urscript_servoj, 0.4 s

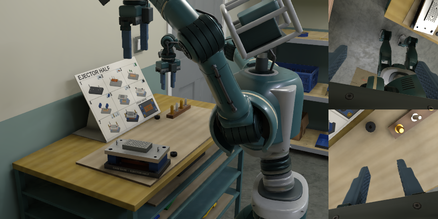R joints 116 66 -112 77 -80 94 -136, 483 -474 185, 1 0 -100, -57 -82 0, 44. L joints -15 147 54 79 145 -115 38, 347 230 496, 0 0 -100, 0 -100 0, 110. Torso joints 411. Base. Camera -68 1240 713, 30 -89 -34, -95 -31 0
servoj([2.0332, 1.1449, -1.9535, 1.3431, -1.4044, 1.6446, -2.3652]) # right
rq_move(153) # right
servoj([-0.2673, 2.5610, 0.9466, 1.3775, 2.5247, -2.0083, 0.6693]) # left
rq_move(0) # left
set_torso([0.411])
set_base([0.000, 0.000, 0.0000])

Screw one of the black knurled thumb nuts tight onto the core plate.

servoj([2.0350, 1.1464, -1.9531, 1.3475, -1.4053, 1.6451, -2.3621]) # right
servoj([-0.2661, 2.5585, 0.9462, 1.3789, 2.5241, -2.0092, 0.6687]) # left
set_base([-0.002, -0.025, 0.0431])
